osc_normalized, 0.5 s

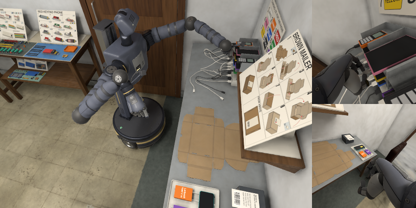R 418 -399 1040, 24 24 -94, 71 -70 0, 13, tips 17 28 106, 17 67 108, 6 43 74, -10 40 66, -22 39 60. L 673 387 909, 28 15 -95, 25 -96 -8, 2, tips 18 -34 106, 18 -57 108, 7 -45 62, -10 -43 55, -22 -42 50. Base. Camera 768 -862 1804, -34 54 -77, 88 46 -6

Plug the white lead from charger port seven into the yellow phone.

[0.000, 0.000, 0.000, 0.000, 0.000, 0.000, 0.73, 0.000, 0.000, 0.000, 0.000, 0.000, 0.000, 0.000, 0.000, 0.000, 0.000, 0.000, 0.000, 0.000, 0.000, 0.000, 0.015, 0.005, -0.004, 0.000, 0.004, 0.002, 0.99, 0.008, -0.061, -0.032, 0.013, 0.054, -0.040, 0.000, 0.000, 0.007, 0.000, 0.000, 0.000, 0.000, 0.000, 0.000, 0.000, 0.000, 0.000]
